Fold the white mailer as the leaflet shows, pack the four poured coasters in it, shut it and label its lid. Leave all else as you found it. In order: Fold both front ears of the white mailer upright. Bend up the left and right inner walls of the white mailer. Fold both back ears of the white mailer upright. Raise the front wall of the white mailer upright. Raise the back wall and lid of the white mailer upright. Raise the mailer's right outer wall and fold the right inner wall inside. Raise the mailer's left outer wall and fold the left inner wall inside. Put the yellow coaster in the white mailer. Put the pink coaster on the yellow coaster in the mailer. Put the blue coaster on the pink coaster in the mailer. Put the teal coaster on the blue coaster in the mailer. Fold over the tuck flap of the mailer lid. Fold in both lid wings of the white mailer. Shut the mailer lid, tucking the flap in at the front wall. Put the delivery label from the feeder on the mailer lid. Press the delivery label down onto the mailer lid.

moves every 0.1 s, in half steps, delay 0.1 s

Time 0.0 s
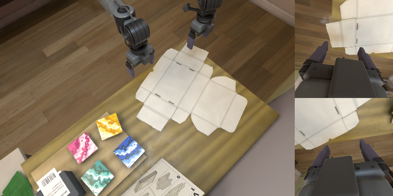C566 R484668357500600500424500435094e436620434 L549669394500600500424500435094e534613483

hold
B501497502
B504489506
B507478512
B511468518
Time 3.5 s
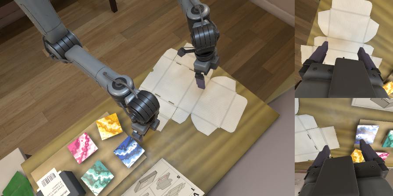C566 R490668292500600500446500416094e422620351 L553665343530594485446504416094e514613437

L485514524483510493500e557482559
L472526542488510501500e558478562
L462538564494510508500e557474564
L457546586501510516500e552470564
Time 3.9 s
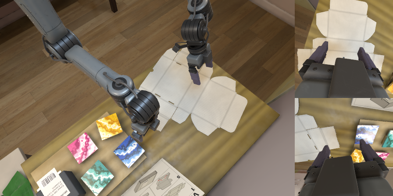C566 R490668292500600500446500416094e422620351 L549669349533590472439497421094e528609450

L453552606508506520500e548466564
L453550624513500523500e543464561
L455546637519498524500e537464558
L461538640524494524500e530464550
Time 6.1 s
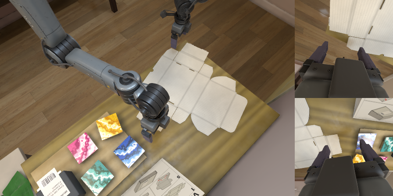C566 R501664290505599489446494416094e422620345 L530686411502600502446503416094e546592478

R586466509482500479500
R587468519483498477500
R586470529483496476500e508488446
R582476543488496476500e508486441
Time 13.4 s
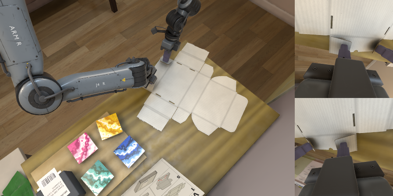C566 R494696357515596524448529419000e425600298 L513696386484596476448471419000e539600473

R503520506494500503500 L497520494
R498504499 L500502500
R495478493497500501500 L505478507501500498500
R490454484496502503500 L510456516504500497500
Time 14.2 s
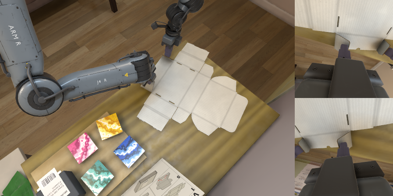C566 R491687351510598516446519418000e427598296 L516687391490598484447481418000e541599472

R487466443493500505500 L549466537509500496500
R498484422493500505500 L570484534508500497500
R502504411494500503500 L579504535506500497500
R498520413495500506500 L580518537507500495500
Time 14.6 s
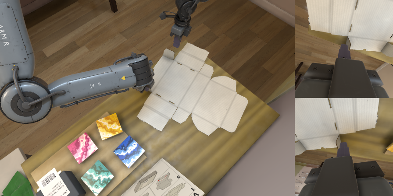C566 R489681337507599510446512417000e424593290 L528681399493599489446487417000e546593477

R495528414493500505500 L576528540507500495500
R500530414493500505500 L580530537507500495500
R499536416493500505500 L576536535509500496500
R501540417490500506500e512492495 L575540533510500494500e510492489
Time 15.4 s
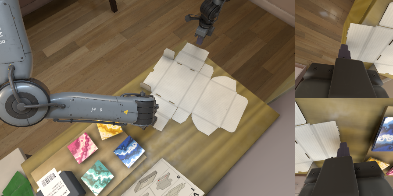C566 R488696302498600498445498416000e426588287 L561696414500600502446502416000e549589477

R499502497 L502502501501500498500
hold
L498500499
hold
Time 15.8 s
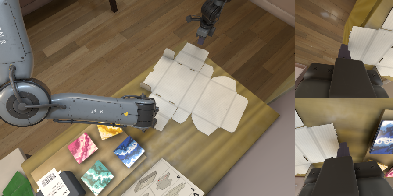C566 R488697301499600498446498416000e427588287 L561697414501600502446502416000e550589476

hold
hold
R503516499 L502518501
R506532501 L504534500
R503530504 L504528502
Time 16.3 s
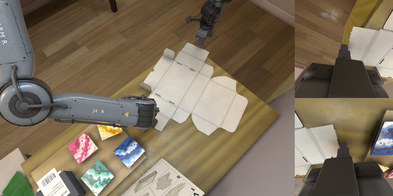C566 R489699301499600498445498416000e427589287 L561699414501600502446502416000e549589476

R501516503 L503512499
R504506505 L497504494
R508502511 L492500489
R510502515 L496498491
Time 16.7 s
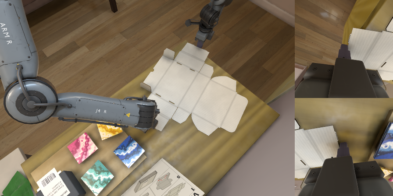C566 R489702301498600498445497416000e429591289 L561702413501600502446502416000e548591474

R509500514 L497496492
R510488515504500497500 L497486494496500503500
R510472515506498497500 L496472491494500503500
R512456515507498495500 L490458484494500503500
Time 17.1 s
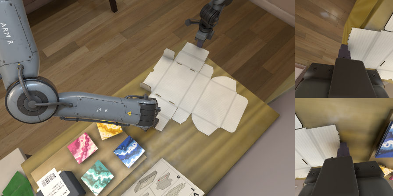C566 R490700303498600498445497416000e429591289 L561700413501600502446502416000e548591474

R511452517 L490452481494500503500
R503468504505500496500 L498468495495500504500
R493494487 L509494514
R487528482 L510530519
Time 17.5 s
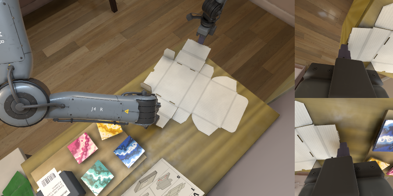C566 R490693303501600501446501416000e426588286 L561693412499600499446499416000e550588477

R491550486 L508552515
R496544498 L501544503
R504524505 L497524494
R508508511 L492508489497500501500
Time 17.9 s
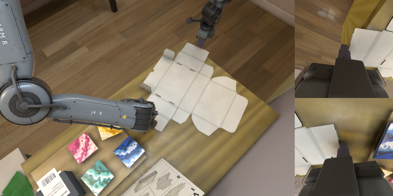C566 R489701302501600501446502416000e426590288 L562701414498600499446498416000e548590476

R509496514503500499500 L492496489496500503500
R507480513505500498500 L494480490496500503500e508488506
R511462513506500497500 L491464482495500502500
R516448522510500494500e490480481 L486448475491500504500
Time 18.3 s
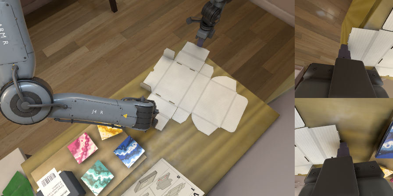C566 R490699303502600503446503416000e427591288 L561699413498600497446496416000e548590476

R520442531514500491500e488478480 L481442467486500509500
R525450538521500486500 L477450461479500514500
R526464541527502483500 L474462459473500517500
R526480541528500481500 L473478461470500518500
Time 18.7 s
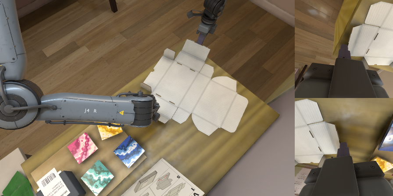C566 R494688309509599514447516417000e423586285 L557688407491599486447483417000e550587480

R526492541527500483500 L473492461473500517500
R527500543524500485500 L472500458476500515500
R529504544518500487500 L472504454480500512500
R523506537511500492500 L477508463487500507500
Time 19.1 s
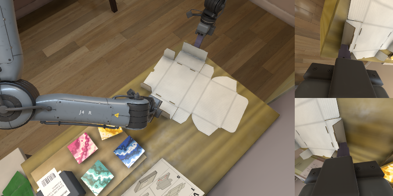C566 R499687317520593531450537422000e420587285 L551687398479593468450462422000e548587484

R517506524506500497500 L483506476
R501502503500500500500 L496500495500500500500
R489496483494500503500 L510498519506500497500
R473496461486500509500 L526496541514500491500
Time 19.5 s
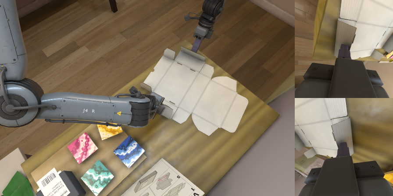C566 R501687320522592534450540423000e421589287 L549687395478591466451459423000e547590482

R463498445479500514500 L537496555520500488500
R458504433476500517500 L543504565524500483500e514478507
R464508431476500517500 L548510564527500483500e514482498
R500494444476500515500 L552494521524500485500e520490470
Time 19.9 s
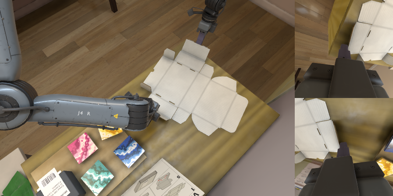C566 R494687308512597519447523418000e420586284 L557687407488597481447477418000e549586484

R548476460480500512500 L557478473520500488500
R583482471486500509500e593502512 L560482437514500491500
R589502481490500506500e601506523 L552500426510500494500
R582518493490500506500e600510534 L540516428510500494500
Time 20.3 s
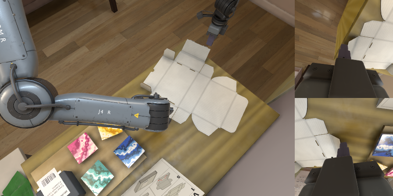C566 R505685300504600506446508416000e432585285 L570685400495600493446492416000e554585473

R575528503490500506500 L529528432510500494500
R559544517490500506500 L508546441508500493500
R537556528490500506500 L488556453508500493500
R515542524 L485542476
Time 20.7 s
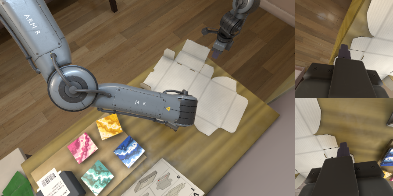C566 R519693302499600499446499416000e452588294 L574693387500600500446500416000e553588450

R505516507 L494516490
R503502499 L501502498501500498500
hold
hold
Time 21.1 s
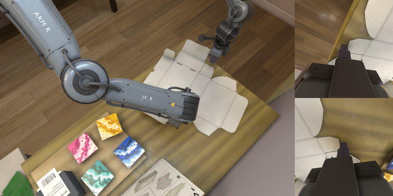C566 R521697304499600498446497416000e457590299 L573697384501600502446503416000e550590444

hold
R498518499 L501518498
R499534497 L501534498
R497530501 L500530500
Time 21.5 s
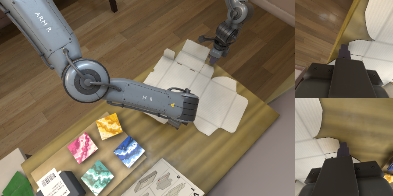C566 R521699303499600498446497416000e457591300 L573699384501600502446503416000e550590443

R502516501 L501516498
R506506505 L497506494
R508504511 L492504489
R510502515 L490502485
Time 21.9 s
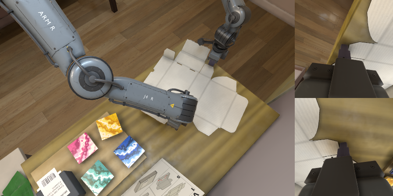C566 R520702304498600497446497416000e459592303 L573702384502600503446503416000e548592440

R511500517 L487500482
R508490511504500497500 L491490491496500503500
R507476513506500497500 L490476488493500505500
R511462517507500495500 L489462483493500505500
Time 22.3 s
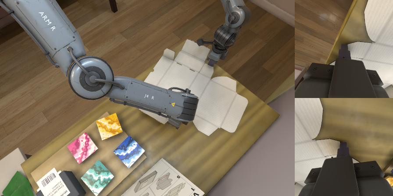C566 R521701305499600498445498416000e459592303 L572701383501600502446502416000e548592440

R513456518 L490456481494502503500
R504470505 L497470494
R494494490 L506494510496500503500
R487526482503502499500 L510526519
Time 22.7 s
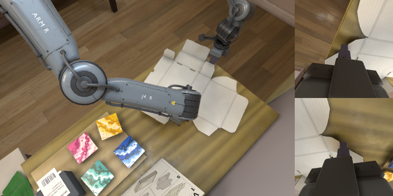C566 R522694306501600500446500416000e456590299 L571694381500600499445499416000e550590444

R490546485 L511546517
R496540495 L503540506
R503520504 L496522495
R509504509501500498500 L493506487497500501500
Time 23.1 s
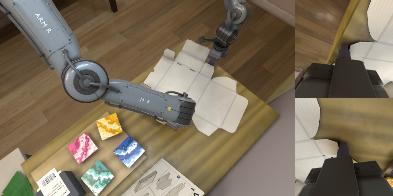C566 R520702304501600501445502416000e457592301 L573701384499600499446498416000e549592443

R509496514504500497500 L491496486496500503500e504494497
R507484513505500496500 L491482486494500503500
R510470515507500495500e490488481 L492468485491500504500
R516462522513500493500 L486462479489500508500
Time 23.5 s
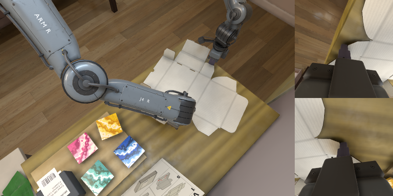C566 R522700306503600503445504417000e456592301 L571699382497600496446495416000e549591443

R519458528516500490500 L481458472485500510500
R525460538518500487500 L475462462480500512500
R530468547521500486500 L470468455480500512500
R532478551520500488500 L467480451483500511500
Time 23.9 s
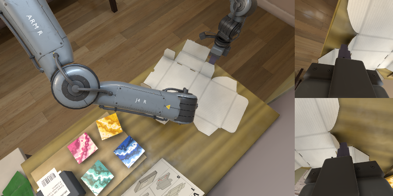C566 R526691312510598515446518418000e453590297 L567691376490598484447481417000e551590449

R534488552516500490500 L467488447483500511500
R535504554511500492500 L467504447486500509500
R533518553508500493500 L467518451493500505500
R527532543503500499500 L469532456499500502500
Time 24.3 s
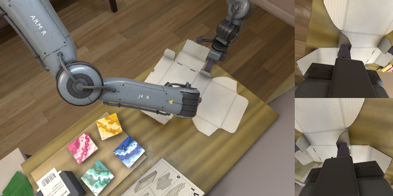C566 R533690323517595525448530420000e454592299 L560690364483595474449469420000e549592446

R523540534496500503500 L477540463504500497500
R517540524491500504500 L485540476508500493500
R509534514488500505500 L491534486510500494500
R504520505493500505500 L496520495507500495500
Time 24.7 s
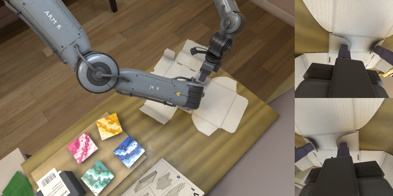C566 R538698330515596522447527419000e462595309 L556698358485596478448473419000e544594435

R500502500 L500502500
R495478493497500501500 L503478506501500498500
R490456485496500503500 L510454516503500499500
R484446474494500503500e478482457 L519446528505500498500e532480537
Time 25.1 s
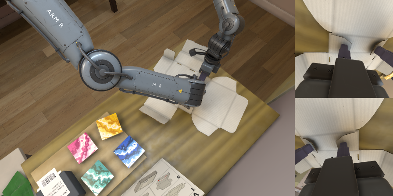C566 R537696330512597519447523418000e464594310 L556696358487597480447477418000e543594433

R478448464494500503500e478478455 L524448535507500495500
R474450459493500505500 L524448535507500495500
R474450473493496505530 L518452534506504497540
R469466520492474503500 L500468518497522496540
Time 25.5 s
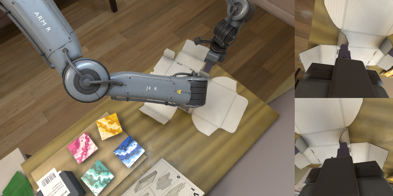C566 R532685322509599514446517417000e458590300 L561684365491598485446482417000e550590442

R461484570492452498500 L475488500488540496540
R455498594492442498500 L462498496484550496540
R454500593490440497500 L462496491482552495540
R453504590492440498500 L465494489482552495540
